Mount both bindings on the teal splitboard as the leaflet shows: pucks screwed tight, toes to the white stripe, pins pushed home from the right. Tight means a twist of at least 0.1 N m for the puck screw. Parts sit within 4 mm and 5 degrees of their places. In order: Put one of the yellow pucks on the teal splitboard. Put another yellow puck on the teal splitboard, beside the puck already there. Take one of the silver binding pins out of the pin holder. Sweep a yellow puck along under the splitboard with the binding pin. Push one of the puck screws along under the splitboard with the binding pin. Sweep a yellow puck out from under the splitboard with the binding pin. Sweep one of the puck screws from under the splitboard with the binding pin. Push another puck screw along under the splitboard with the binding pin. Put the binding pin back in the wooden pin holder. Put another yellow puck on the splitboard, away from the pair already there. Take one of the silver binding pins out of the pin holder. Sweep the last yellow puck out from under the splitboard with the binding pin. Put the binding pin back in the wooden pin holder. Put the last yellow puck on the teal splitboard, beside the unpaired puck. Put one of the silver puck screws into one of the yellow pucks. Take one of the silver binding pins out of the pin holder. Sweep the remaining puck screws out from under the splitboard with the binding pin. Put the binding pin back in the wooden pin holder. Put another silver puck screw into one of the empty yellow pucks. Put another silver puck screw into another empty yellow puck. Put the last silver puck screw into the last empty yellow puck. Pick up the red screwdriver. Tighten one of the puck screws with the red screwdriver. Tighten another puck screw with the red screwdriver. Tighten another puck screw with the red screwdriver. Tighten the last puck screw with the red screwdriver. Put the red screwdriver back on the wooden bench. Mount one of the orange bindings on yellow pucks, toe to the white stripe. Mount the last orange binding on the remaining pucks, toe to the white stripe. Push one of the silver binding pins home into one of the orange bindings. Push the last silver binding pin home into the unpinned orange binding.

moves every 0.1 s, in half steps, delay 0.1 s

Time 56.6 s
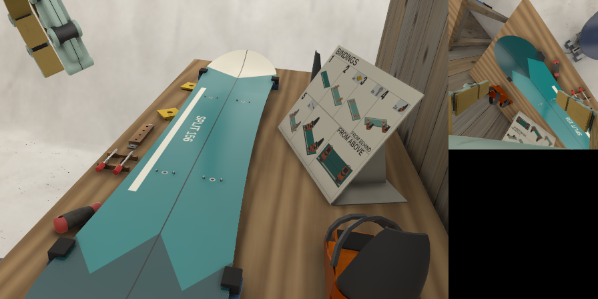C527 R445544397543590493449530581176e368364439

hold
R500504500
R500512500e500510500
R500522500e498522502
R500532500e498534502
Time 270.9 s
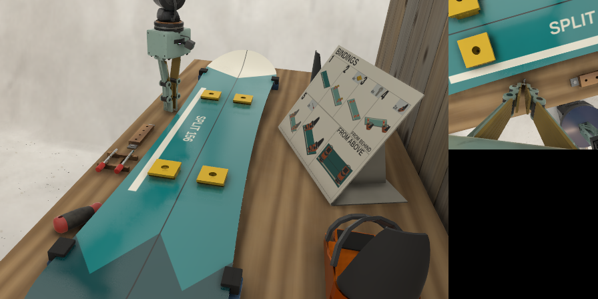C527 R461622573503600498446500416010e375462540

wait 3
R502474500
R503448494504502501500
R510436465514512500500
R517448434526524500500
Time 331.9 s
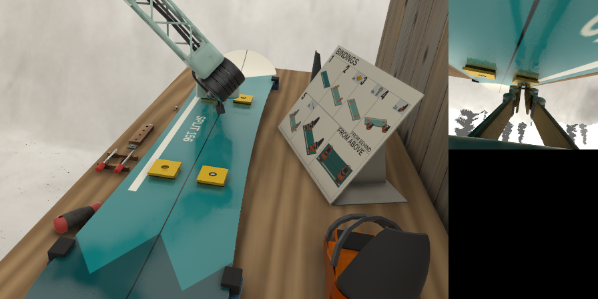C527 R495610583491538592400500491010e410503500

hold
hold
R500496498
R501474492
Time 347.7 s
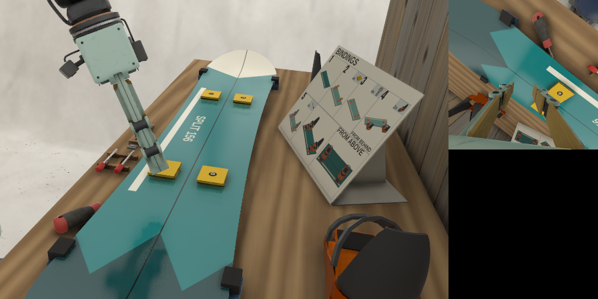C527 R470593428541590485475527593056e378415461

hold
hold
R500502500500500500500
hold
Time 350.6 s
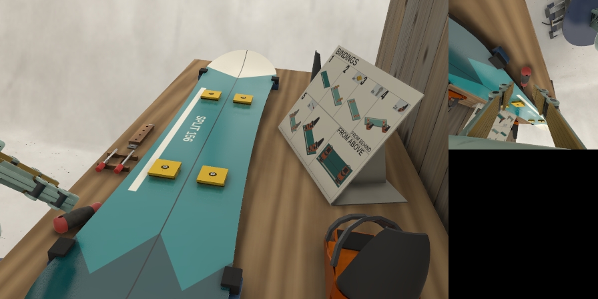C527 R428604409545572553424499565056e369433401

hold
hold
hold
hold
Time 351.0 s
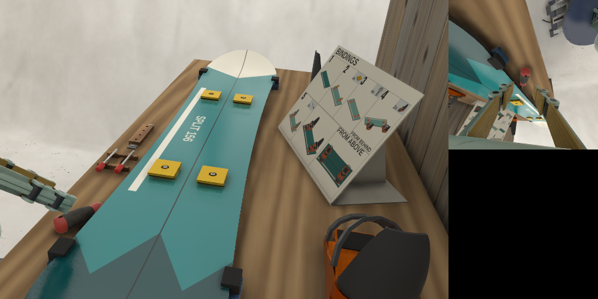C527 R427605409544571555423499563056e369435398

hold
hold
R508522511500500500492
R515544523
R518554525
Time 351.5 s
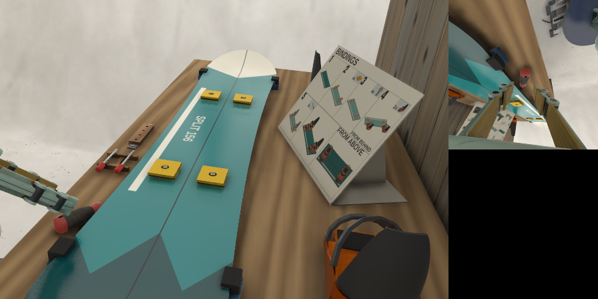C527 R428608411544571555422499563052e370435398

R515546523
R511540518
R510534512
R507524507
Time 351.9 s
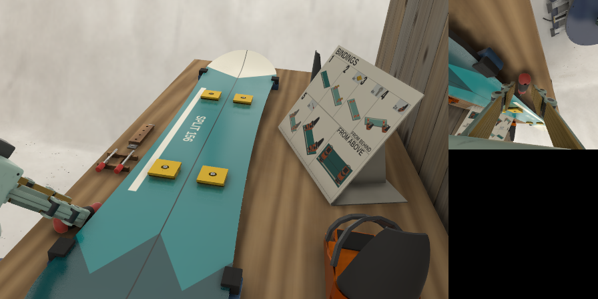C527 R432617415544571556422499563048e378443392

R505516505
hold
R500502500
hold
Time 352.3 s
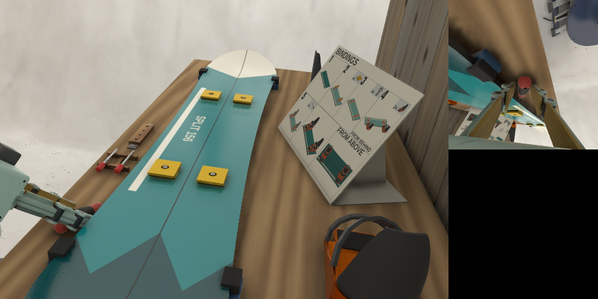C527 R432620416544571555422499563048e381445390

R500500500498500500460
R500500500498500500460
R500500500500500500460
R500500500500500500460
R500500500500500500490
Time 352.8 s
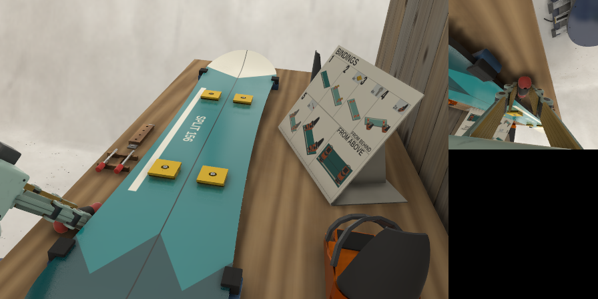C527 R432620416544571555422500563033e381445391

R500500500500500500490
R500500500500500500490
hold
hold
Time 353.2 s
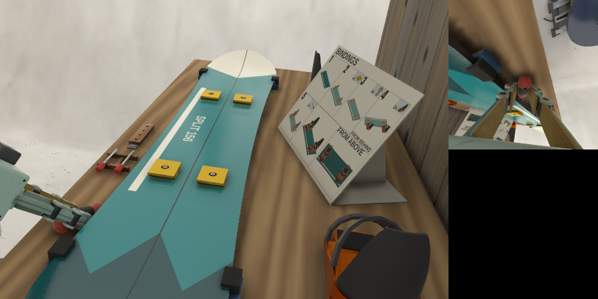C527 R432620416544571555422500563032e381445391

hold
hold
R494500499500492500500
R488498500500484500500
R486496500502478500500
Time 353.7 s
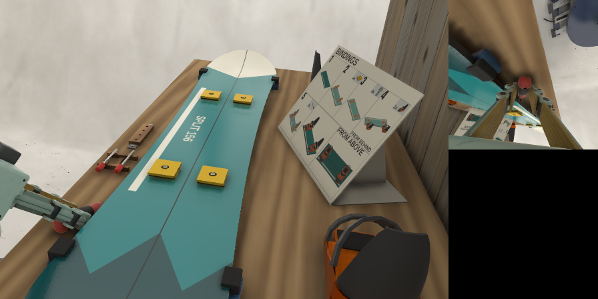C527 R432620416543571555421500562032e381445391

R484496499502476500500
R484498499500476500500
R488492500500480500500
R494470499500488500500
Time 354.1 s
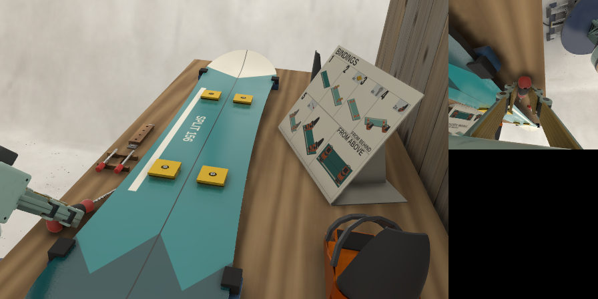C527 R429620416533571562412500548032e382446390

R498444500500494500500
R501418504499494496500
R507408507498486489500
R516422515495470479500
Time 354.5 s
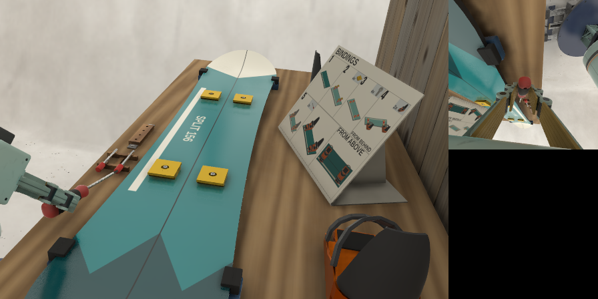C527 R428609416530571563409501541032e378439398

R525448520493456468500
R529470523491448464500
R529478523490448462500
R529482523490450460500
